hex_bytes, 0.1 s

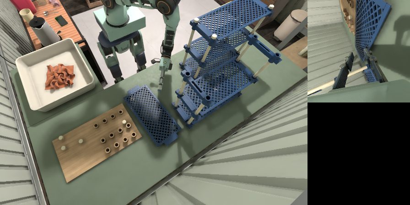R 53 861 497, -19 35 -92, 2 94 35, 40. Base. Camera 1738, 1 91 41, 100 -1 0

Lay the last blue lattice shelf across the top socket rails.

7F486082A7F982783FB59800800800
